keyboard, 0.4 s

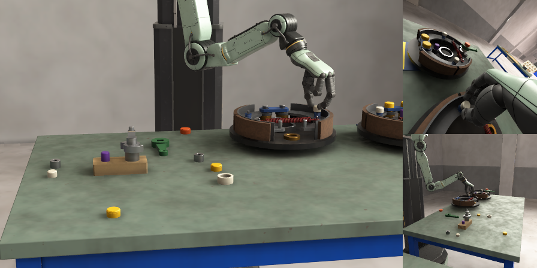R 356 407 1895, 0 100 -1, 75 -1 -66, 19, tips 19 35 149, 32 73 150, 8 73 149, -14 52 67. Base. Camera 1349, 0 26 97, 100 0 0

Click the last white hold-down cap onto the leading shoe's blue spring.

> r2 z12 thumb 0 -2 0 index 0 7 0 middle 0 6 1 ring 0 -3 10
